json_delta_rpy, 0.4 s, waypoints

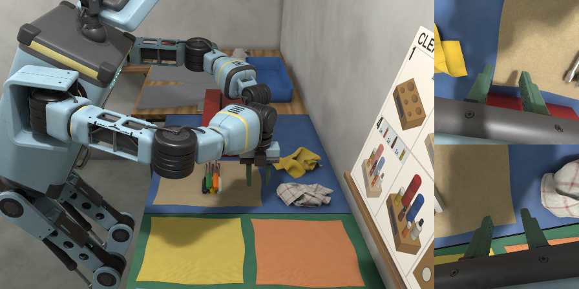R 589 -155 62, 1 -1 -100, 100 2 1, 41. L 587 19 51, -1 -1 -100, -100 0 1, 39. Base. Camera 473 -1208 769, 0 87 -48, 100 0 0

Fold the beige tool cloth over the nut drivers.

{"right": {"position": {"x": -16.5, "y": -5.1, "z": -27.5}, "rotation": {"roll": 0.0, "pitch": 0.4, "yaw": -0.4}}, "left": {"position": {"x": -9.9, "y": -0.2, "z": -25.7}, "rotation": {"roll": 0.1, "pitch": 0.0, "yaw": 0.1}}, "base": {"forward": 0.1, "left": 0.0, "turn_left": 0.0}}
